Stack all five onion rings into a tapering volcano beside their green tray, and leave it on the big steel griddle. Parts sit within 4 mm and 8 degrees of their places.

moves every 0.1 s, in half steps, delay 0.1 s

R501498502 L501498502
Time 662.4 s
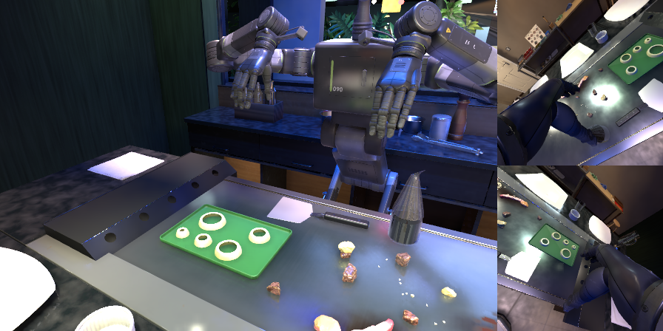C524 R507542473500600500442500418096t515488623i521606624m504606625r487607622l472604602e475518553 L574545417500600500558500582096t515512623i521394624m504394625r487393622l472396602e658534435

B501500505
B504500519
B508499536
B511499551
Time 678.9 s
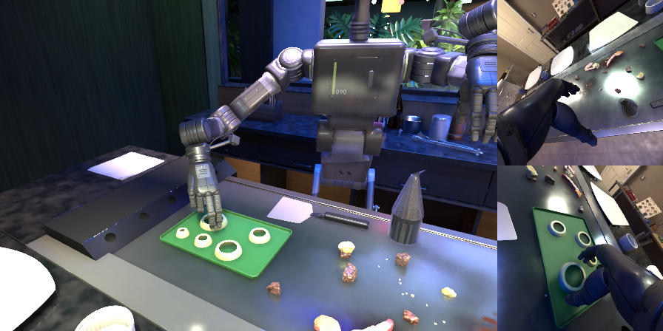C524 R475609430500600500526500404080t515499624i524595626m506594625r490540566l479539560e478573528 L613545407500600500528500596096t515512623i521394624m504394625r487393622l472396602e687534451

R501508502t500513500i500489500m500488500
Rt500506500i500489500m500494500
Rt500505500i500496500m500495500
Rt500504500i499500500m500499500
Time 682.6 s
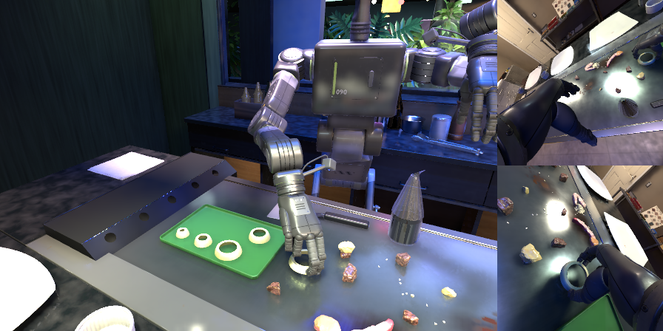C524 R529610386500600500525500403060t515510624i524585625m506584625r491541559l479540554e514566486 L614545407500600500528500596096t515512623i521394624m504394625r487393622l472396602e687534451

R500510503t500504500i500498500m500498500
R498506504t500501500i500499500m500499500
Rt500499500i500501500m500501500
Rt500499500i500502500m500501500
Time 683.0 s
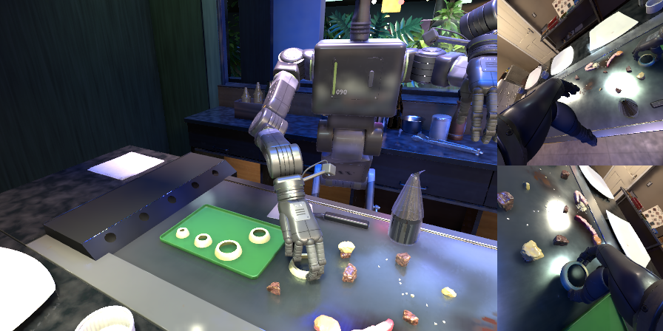C524 R529612386499600500526500403063t514508624i524586625m506586625r491541559l479540554e515566487 L614545407500600500528500596096t515512623i521394624m504394625r487393622l472396602e687534451

Rt500498500i500502500m500502500
Rt500498500i500503500m500503500
Rt500494500i500506500m500506500r500500501l500500501
Rt500494500i500505500m500506500r500500502l500500502
Rr499500503
R500494503r499500503l500500502
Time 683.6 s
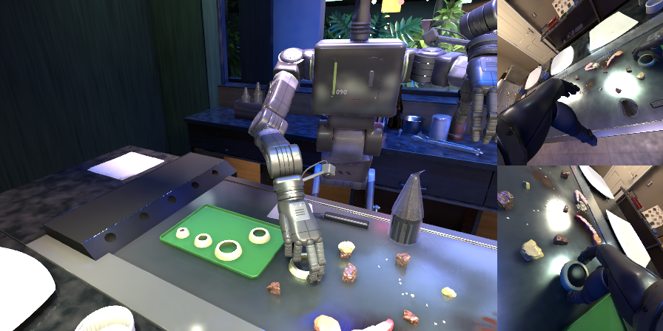C524 R529612386499600500526500403074t514502625i524592626m506592625r491541561l478540555e515566487 L613545407500600500528500596096t515512623i521394624m504394625r487393622l472396602e687534451

R500482503t501499500r500500503
R495466504r500500502l500500502
R480450507r500500502
R462444513t500502500i500498500m500497500r500499502l501499502
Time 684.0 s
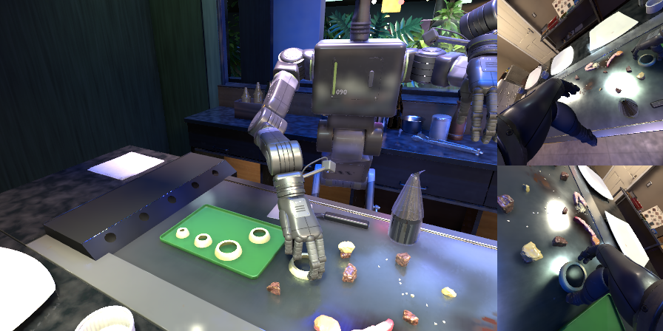C524 R529608387499600500526500403076t515501624i524592626m506593625r490541564l478540558e513565487 L614545407500600500528500596096t515512623i521394624m504394625r487393622l472396602e687534451

R435454523500498500500t500503500i500499500m500498500
R412472532t500506500i500498500m500497500r500500498l501500499
R400488536t500501500i500499500m500499500r500500501l500500501
R400496536500498497500t500505500i500497500m500497500r500500499l500500499
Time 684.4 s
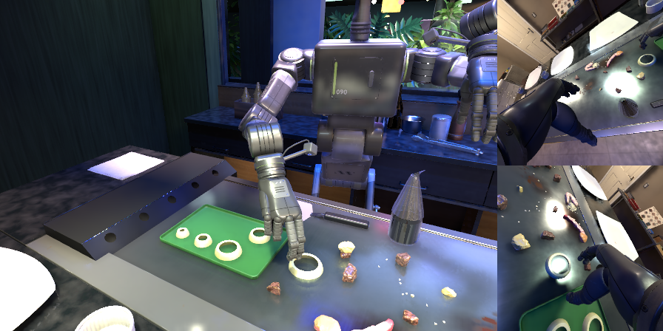C524 R514600391499600500526500404070t515505624i524591626m506590625r490541564l479540558e503564491 L613545407500600500528500596096t515512623i521394624m504394625r487393622l472396602e687534451

R405504532t500499500i500499500m500500501r500500502l500500501
R411510530500498500500m500501500r500500501l500500501
R427514526t500497500m500501500
R443516520
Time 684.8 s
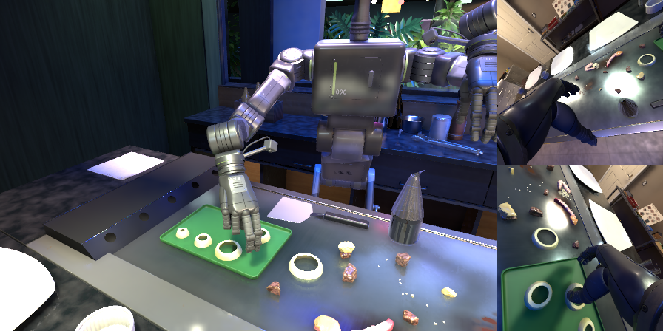C524 R494601397500600500528500404069t515505625i524589626m506590626r490540566l479539559e495564496 L613545407500600500528500596096t515512623i521394624m504394625r487393622l472396602e687534451

R463516514t500499500
R480514510500498500500
R491506504
hold
